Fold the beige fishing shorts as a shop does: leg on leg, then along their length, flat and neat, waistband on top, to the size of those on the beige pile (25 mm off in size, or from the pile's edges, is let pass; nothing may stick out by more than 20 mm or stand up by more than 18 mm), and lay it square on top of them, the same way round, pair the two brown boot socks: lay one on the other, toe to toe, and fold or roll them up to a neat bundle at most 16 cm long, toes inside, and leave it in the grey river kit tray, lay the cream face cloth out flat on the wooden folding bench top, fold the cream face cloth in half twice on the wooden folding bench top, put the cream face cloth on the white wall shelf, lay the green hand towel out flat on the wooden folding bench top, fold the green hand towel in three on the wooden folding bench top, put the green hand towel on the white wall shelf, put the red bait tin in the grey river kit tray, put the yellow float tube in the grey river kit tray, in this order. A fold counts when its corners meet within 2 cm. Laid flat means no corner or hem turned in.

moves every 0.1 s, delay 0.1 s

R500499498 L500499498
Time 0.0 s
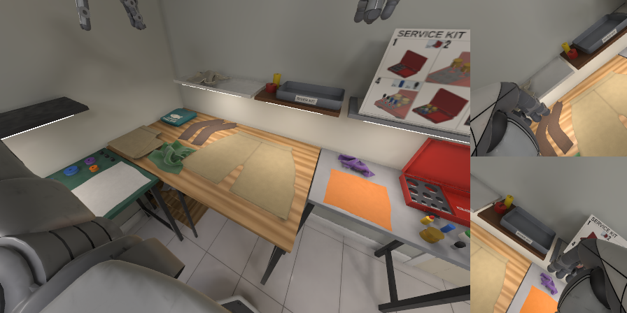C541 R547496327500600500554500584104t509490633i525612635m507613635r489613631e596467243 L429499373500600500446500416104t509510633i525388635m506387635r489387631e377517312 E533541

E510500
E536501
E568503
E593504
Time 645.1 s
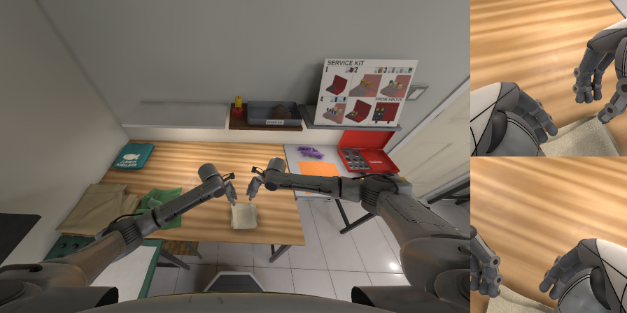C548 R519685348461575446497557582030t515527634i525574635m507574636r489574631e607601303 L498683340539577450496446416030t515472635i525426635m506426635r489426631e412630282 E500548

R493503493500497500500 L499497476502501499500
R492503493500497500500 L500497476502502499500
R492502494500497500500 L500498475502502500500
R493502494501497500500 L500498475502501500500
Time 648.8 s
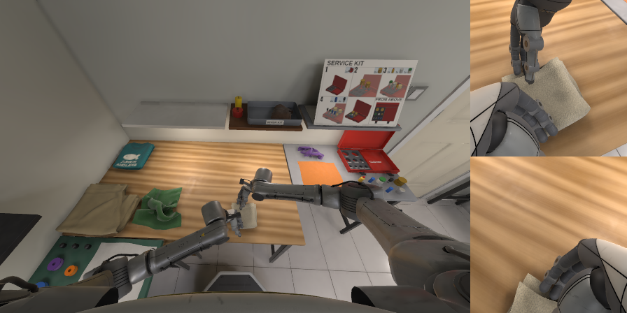C548 R507697342466575443489557581030t515527634i525574635m507574636r489574631e596609303 L505695309539580454493453412030t515472635i525426635m506426635r489426631e411639257 E500548

Rr499502501 L498500505
L498500505
L499500505e499497509
Rr500502500 L499500505
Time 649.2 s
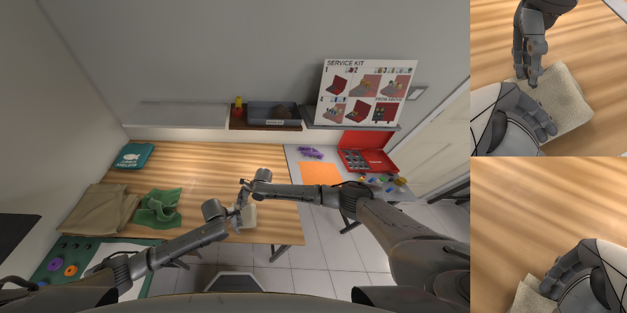C548 R507697342466575443489557581030t515527634i525574635m507574636r488574632e596609303 L504695312539580454493453412030t515472635i525426635m506426635r489426631e411639259 E500548

L499500506
L499500507
L499499507
L499499507
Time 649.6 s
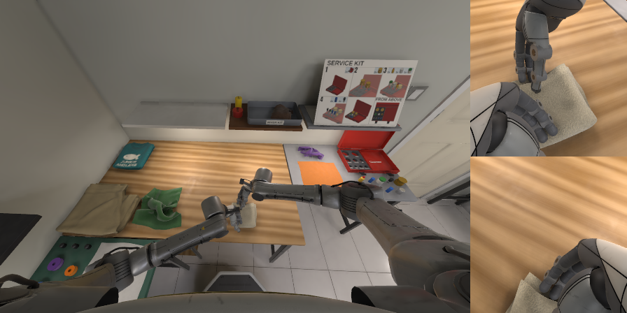C548 R507697342466575443489557581030t515527634i525574635m507574636r488574631e596609303 L504695315539580454493453412030t515472635i525426635m506426635r489426631e411638262 E500548

L499499507
L500499507
L500499507
L499500507
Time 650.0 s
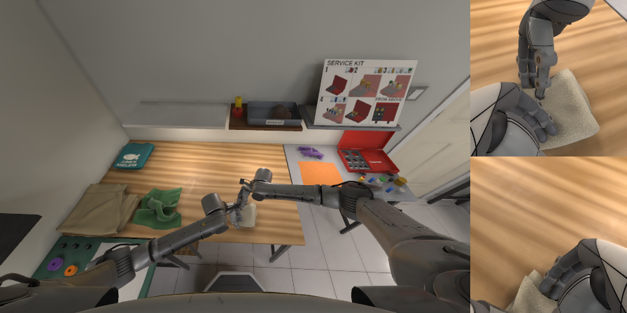C548 R507697342466575443489557581030t515527634i525574635m507574636r488574631e596609303 L504695318539580454493453412030t515472635i525426635m506426635r489426631e411637264 E500548

L499500507
Rr500501500 L499499507m500500501
L500499507
L500499507m500499501
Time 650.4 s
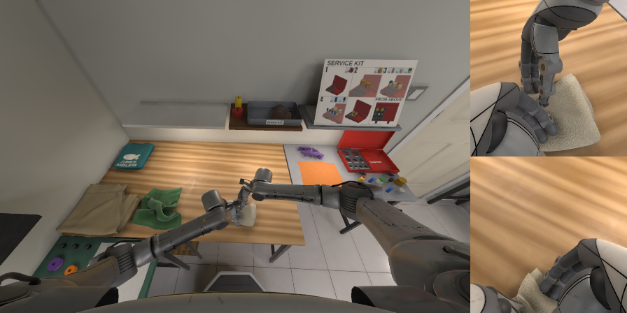C548 R507697342466575443489557581030t515527634i525574635m507574636r489574631e596609303 L503695321539580454493453412029t515472635i525426635m506427635r489426631e412637266 E500548

hold
L500499501
Lm500498500
Rt500498500
L500500499
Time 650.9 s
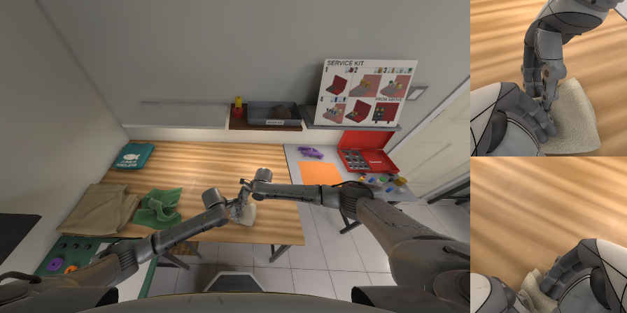C548 R507697342466575443489557581028t515529634i525574635m507574636r489574631e596609303 L503695323539580454493453412029t515472635i525428635m506427635r489426631e412636268 E500548

L500500497i501498500
Rt499497501 L501500494
L501500493i501497501
L501499492i500498501
Rt500499500 L501499493
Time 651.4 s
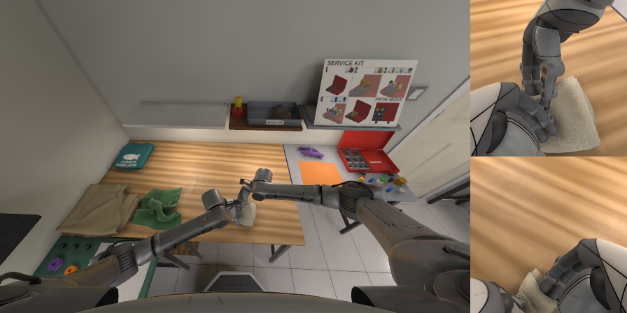C548 R507697342466575443489557581031t515527635i525574635m507574636r489574631e596609303 L503695322539580454493453412030t515472635i525426635m506426635r489426631e412637266 E500548

Rt500501500 L501500493i499501500
L501500493m500501500
Rr500501501 L500499493
L500499493
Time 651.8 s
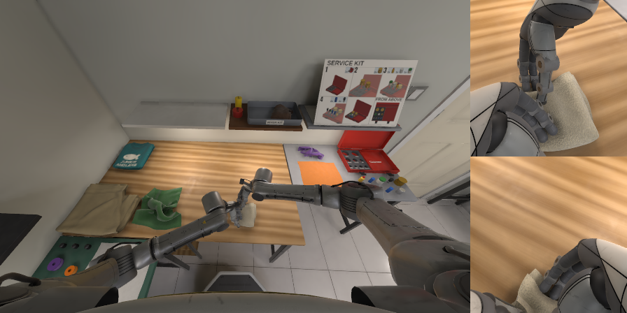C548 R507697342466575443489557581031t515527635i525574635m507574636r489574631e596609303 L504695319539580454493453412030t515472635i525426636m506426635r489426631e412638264 E500548

L500500493
L501499493
L501499493
L501499493
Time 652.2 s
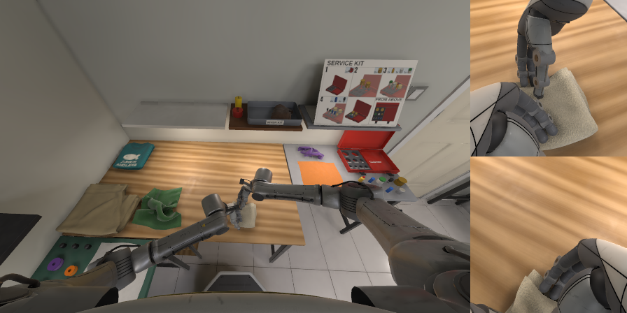C548 R507697342466575443489557581030t515527635i525574635m507574636r489574632e596609303 L504695317539580454493453412030t515472635i525426636m506427635r489426631e412638262 E500548

L501499493
Rr500501500
L500500498
hold
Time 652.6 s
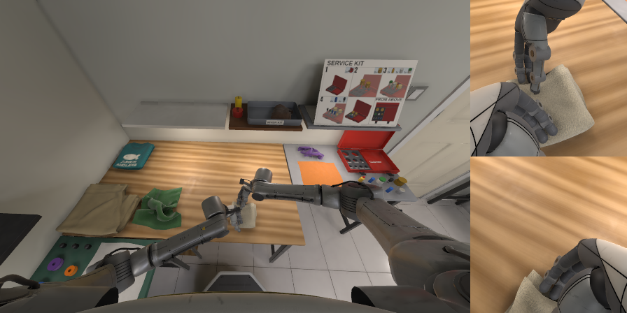C548 R507697342466575443489557581030t515527635i525574635m507574636r489574632e596609303 L504695314539580454493453412030t515472635i525426636m506427635r489426631e412638261 E500548

hold
R501496500
R503492501
R504490501
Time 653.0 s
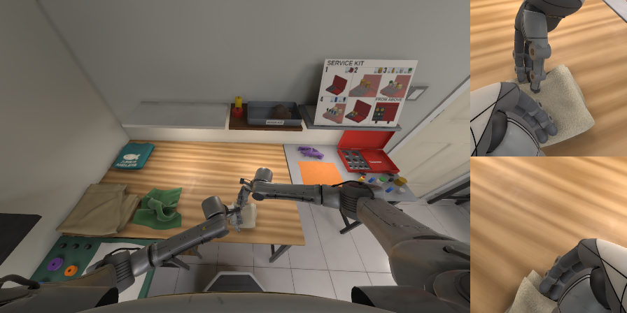C548 R507696342466575443489557581031t515527635i525574635m507574636r489574631e596609303 L504695314539580454493453412030t515472635i525426636m506427635r489426631e412638261 E500548

R504490501e504492505
R504491501r500499500
R503491501
R503490501
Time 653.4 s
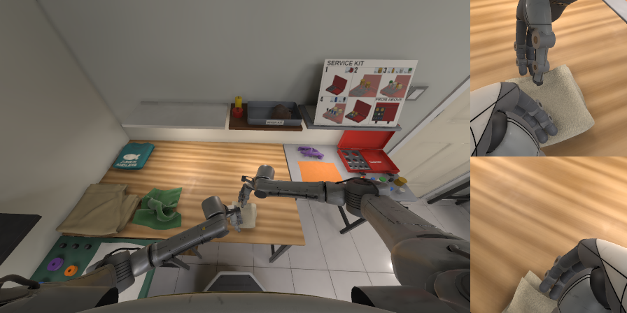C548 R509692343466575443489557581031t515527635i525574635m507574636r489575632e598606304 L504695314539580454493453412030t515472635i525426636m506427635r489426631e412638261 E500548

R504490501 L499499499
R505492500 L498496499
R505495499 L497492499
R505496499 L496490499
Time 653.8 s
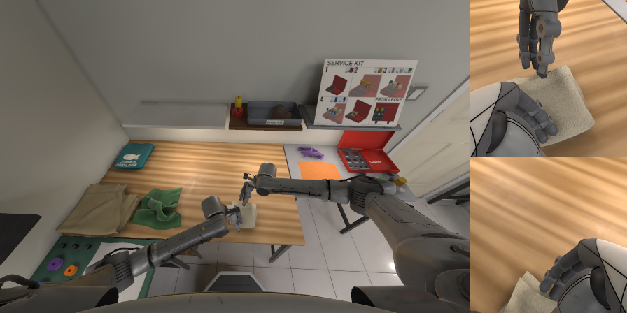C548 R511689343466575443489557581031t515527635i525574635m507574636r489574632e601604305 L504694314539580454493453412030t515472635i525426636m506427635r489426631e411638261 E500548

R505495499 L496490499
R506495498 L496491500
R506495498 L497491500
R506496498501501500500 L497491499
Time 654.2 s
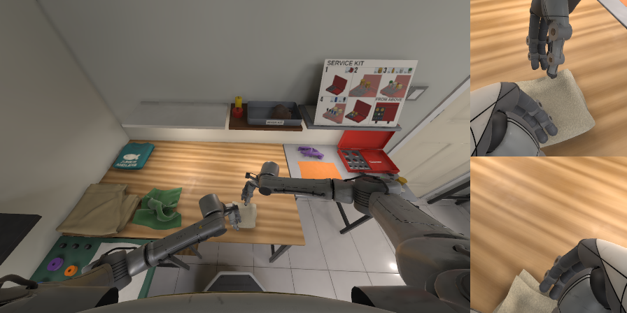C548 R514687343466575443489557581031t515527635i525574635m507574636r489574632e603603304 L502690315539580454493453412030t515472635i525426636m506427635r489426631e409638261 E500548

R505496498503502500500 L495491499e494496506
R505497497504502500500 L489491502503500500500
R505497497504502501500 L483491505506500500500
R505497497504502501500 L481491506508500500500
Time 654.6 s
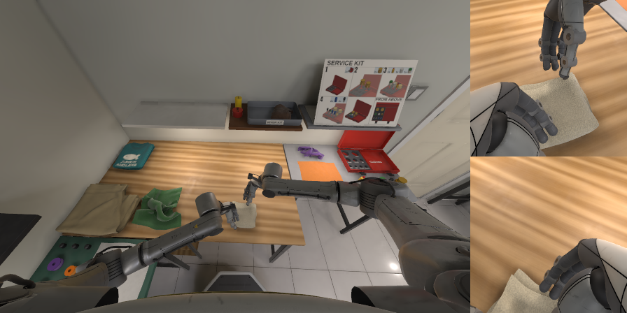C548 R516686343465577447491553584031t515527635i525574635m507574636r489574632e606603302 L499687316539581457493456411030t515472635i525426636m506427635r489426631e406636261 E500548

R506496498504503500500 L479492507508500501500
R506497498504503500500 L480492507508499500500
R505498497504502501500 L481493506507499500500
R502498498 L488496503505500500500
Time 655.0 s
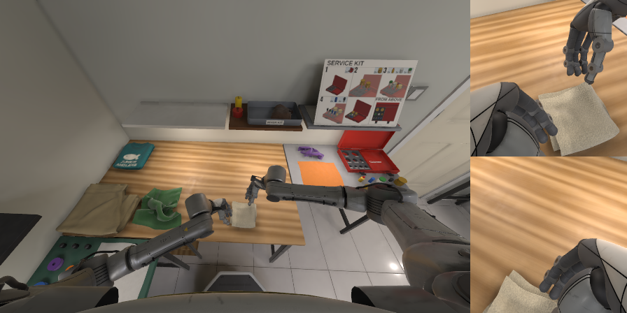C548 R518685343462580453494548587031t515527635i525574635m507574636r489574632e610604298 L491684319539586467494467406030t515472635i525426636m506427635r489426631e399634258 E500548

R501499498501501500500
hold
hold
R500498499502500500500i500501500m500501500r500501500 L501498500501500500500t500501500m500499500
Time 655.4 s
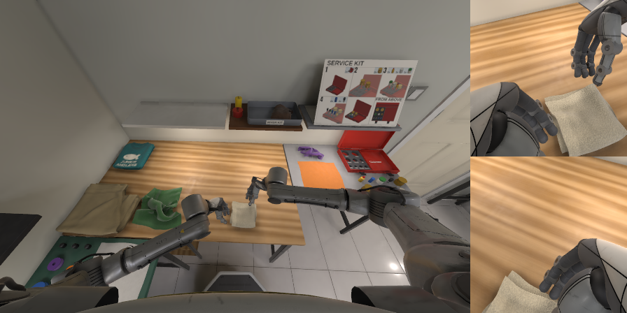C548 R519685342462581455495547588031t515527635i525574635m507574636r489574632e611605296 L489683320539587469493469405030t515472635i525426636m506427635r489426631e397634256 E500548

R501496498504500500500t499496499i500505500m500504500r500505500 L501497501503500500500t499504500i500497500m500496500r500496500
R501495496507501500500t499493499i500508500m500508500r500508500 L501497502506499500500t499507500i500493500m500492500r500492500
R501495495508501500500t498490500i500510500m500510500r500510500 L502497502507499499500t498510500i500490500m500490500r500490500
R501496495509501501500t498489500i500510500m500511500r500510500e505507488 L503497502507500499500t498511500i500489500m500489500r500489500
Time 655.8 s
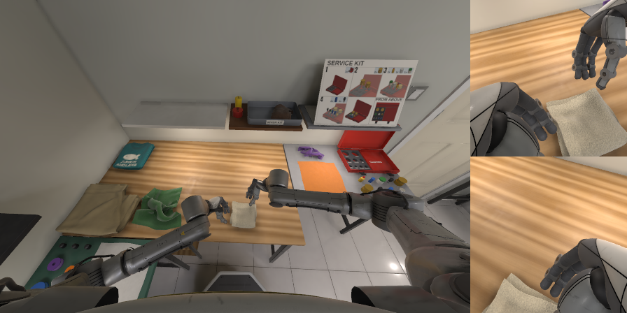C548 R519684342462584461496540591041t514522634i525580635m507580636r489580632e613606293 L489682321539589475494475403040t514477635i525421636m506421635r489420631e397634255 E500548

R500497496510501501500t498489500i500511500m500511500r500511500 L503497504508500500500t498511499i500489499m500489500r500489500
R500498496510501501500t499491500i500509500m500509500r500509500 L502498505508499500500t499509499i500491499m500491500r500491500
R500498495509501501500 L502499504507499499500
R500498495509501500500 L503499504507500499500
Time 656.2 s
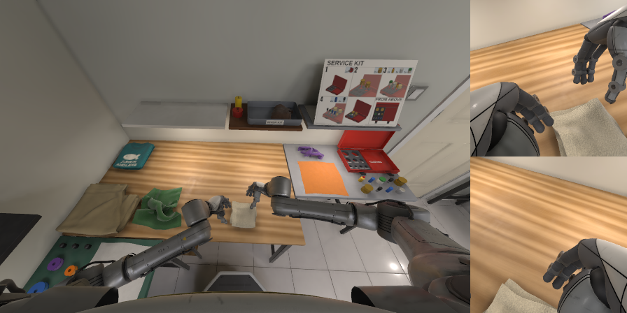C548 R519683341460588474496527596067t512510634i525592635m507593636r489593632e615610287 L490681324540591485494486401066t512490634i525408635m507408636r489407631e399635252 E500548

R500498495509501500500 L503498504508500499500
R500499495510501501500 L503499504508499499500t500501500e504503494
R500500495510501501500 L503499505508499500500e505503494
R500500495509501501500 L504499505508500500500
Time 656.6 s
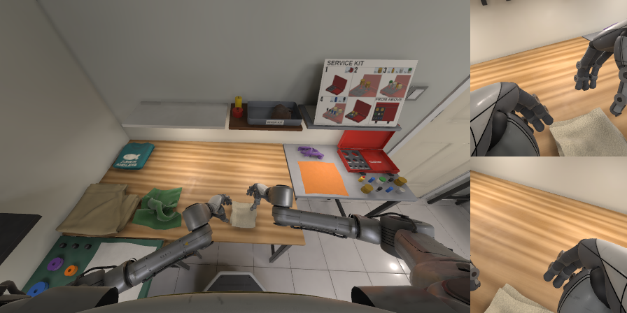C548 R520682340460591487498514599069t512508634i525593635m507594636r489594632e616615279 L492681327541591495495496400069t512492634i525407635m507407636r489406631e400637249 E500548

R500500496509502500500 L504500505508500499500
R500501495509502500500 L504502506507499499500
R499502495510501500500e497512481 L504502506507499499500
R499503495510501500500 L505503507507500500500
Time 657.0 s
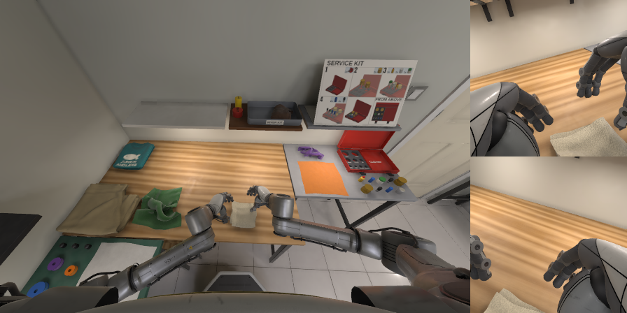C548 R520682340460591500500500600069t512508634i525593635m507594636r489594632e615620271 L494682330541591505495507400069t512492634i525407635m507407636r489406631e403639246 E500548

R499505495509502500500 L505505509508500500500
R500506495509502501500 L506507509508500499500
R500507495510501501500 L506508507507500499500
R499508495510501500500 L506509506507500499500
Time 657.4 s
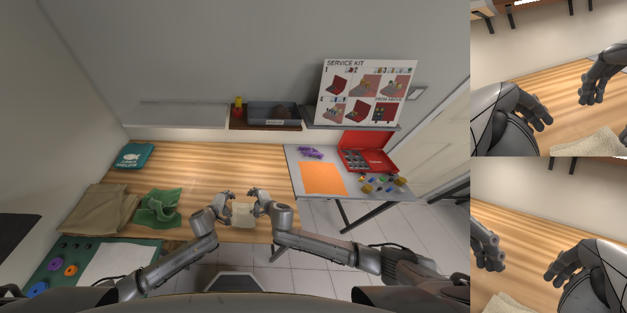C548 R520685338459590515502485599069t512508634i525593635m507594636r489594632e612627259 L496685335542590515495519402069t512492634i525407635m507407636r489406631e410641242 E500548

R500509496510502500500 L505510506508499500500
R499509496510502500500 L504510505508499500500
R499510495509501500500 L504510502507500499500
R499511496506501500500e489508484 L503510500505500499500
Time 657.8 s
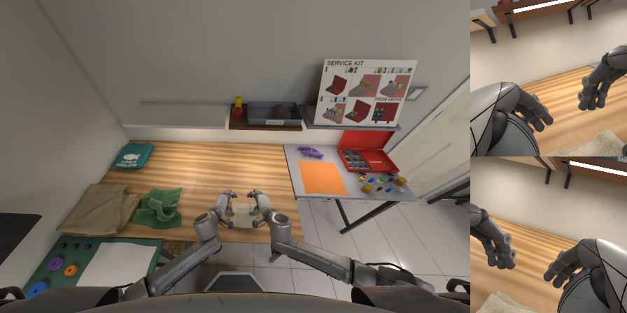C548 R519689338461588528504471596069t512508634i525594635m507594636r489594632e606633248 L498689338542587525495529404069t512492634i525407635m507407636r489406631e417644237 E500548

R499512497504501500500 L503511498504500500500e513503491
R499513497503500500500 L503513498503500500500e513503492
R499513497502500500500 L501514498e515503490
R499511498 L501511497501500499500e515502490
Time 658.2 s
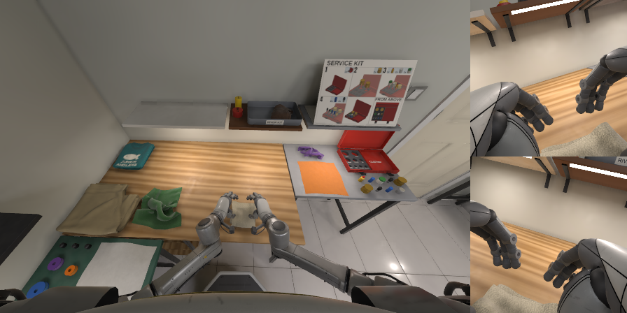C548 R519694337461586532504467594069t512508634i525594635m507594636r489594632e604635245 L499694337542586528495533406069t512492634i525407635m507407636r489406631e421645234 E500548

R499508498501500500500 L501507497502500500500e511501493
R499504499 L500504498e507501496
Le503501499
hold
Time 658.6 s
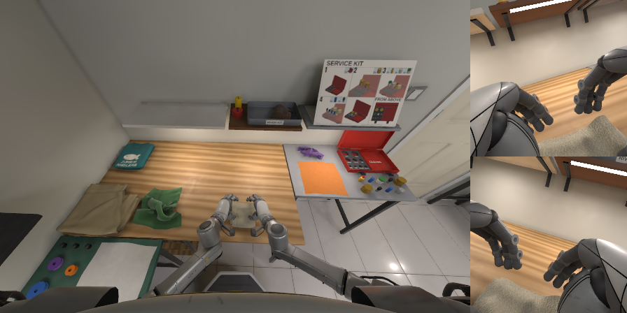C548 R519697337461586533504466594069t512509634i525594635m507594636r489594632e601637244 L500697337542586529495534406068t512491634i525407635m507407636r489406631e426645231 E500548

Rt500499499
hold
Rt500498500 Le495499505
Rt500498500 Le489498510
R499500499 L500500499e487498511
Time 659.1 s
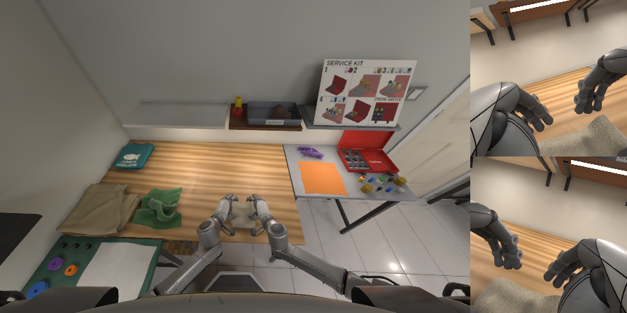C548 R519697337461586532504466594069t512509633i525594635m507594636r489594632e601636244 L500697337542586529495534406068t512491634i525407635m507407636r489406631e425645232 E500548

R499500497501500500500 L500500497e493499504
R499500495 L499499495t500502501e498500496
R500500492502500500500 L499499491501500499500e502500490
R499499489t499497500 L499499489e503500488
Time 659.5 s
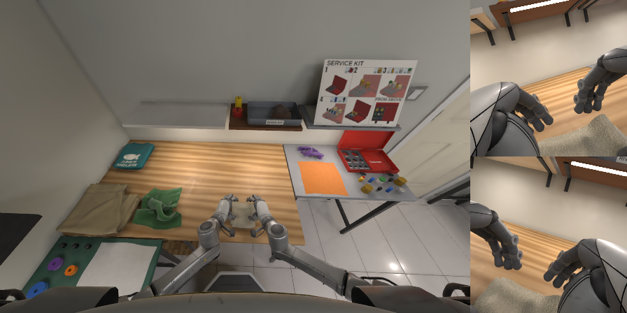C548 R519697336461586533504466594068t512510634i525594635m507594636r489594632e601637242 L500697336542586529495534406067t512490634i525407635m507407636r489406631e422645233 E500548

R499499488t499496500 L499499489502500500500e504500487
R499500488501500500500 L499500489t500503500
R499500489502500500500t499495501 L499500489502500500500t499504499
R499500489 L499499489
